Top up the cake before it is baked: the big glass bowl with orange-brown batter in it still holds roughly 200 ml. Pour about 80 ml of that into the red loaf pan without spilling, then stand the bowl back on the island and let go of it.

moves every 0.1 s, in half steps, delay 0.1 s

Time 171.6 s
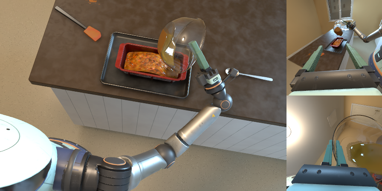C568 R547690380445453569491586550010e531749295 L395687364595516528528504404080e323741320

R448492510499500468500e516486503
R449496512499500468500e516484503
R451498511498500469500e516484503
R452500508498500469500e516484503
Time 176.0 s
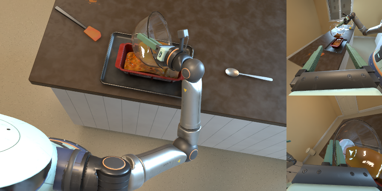C568 R509698389440537571575557534008e547729299 L395687364595516528528504404080e323741320

R484502502500504470500
R482504502501504466500
R482504502500502464500
R484506503500502464500
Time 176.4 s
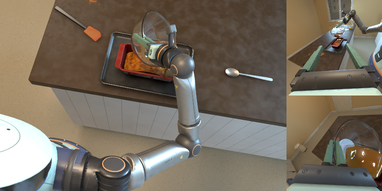C568 R505700390452551572587539530008e548723303 L395687364595516528528504404080e323741320

R484508503497502463500
R478510504497500463500
R456510501498496465500
R434512498496492465500
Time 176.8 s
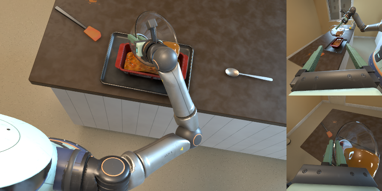C568 R500703391468564570595516528010e546716311 L395687364595516528528504404080e323741320

R416514496495490468500
R404516493496488472500e446488568
R402520492500484475500e443492560
R401522490500482477500
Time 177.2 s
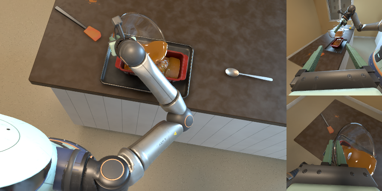C568 R481707391478573564594498535011e535713324 L395687364595516528528504404080e323741320

R402526488500482477500
R402526486500482477500e450470545
R404528485500480477500e451470541
R407532484500478477500e439484538
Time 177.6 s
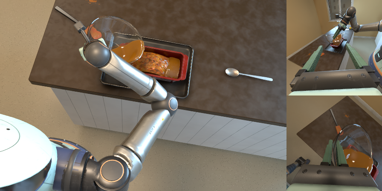C568 R459714389481577561587485547012e524709334 L395687365595516528528504404080e323741320

R407536482503476478500e435496533
R409540481505476477500e436498529
R417542481505474477500e447498523
R424544478505470479500e451500517
